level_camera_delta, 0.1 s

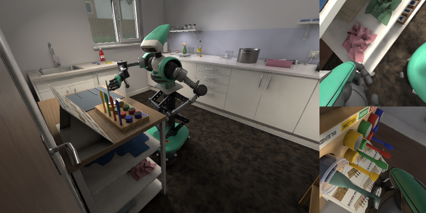R -383 344 952, -82 23 -53, 55 1 -84, 2, tips 18 34 107, 19 56 108, 7 44 64, -10 43 56, -22 42 51. L 50 832 1019, 39 90 19, 81 -43 40, 12, tips 17 -28 107, 18 -67 108, 6 -43 74, -10 -40 66, -22 -39 59. Base. Camera 1347, -1 46 89, 100 3 0

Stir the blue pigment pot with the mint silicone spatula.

R521499510500500500498t501504498i500496498m500500499r500500501l500500500 L500500500t500500500i499500500m500500500r500501500l500500500 B500500500
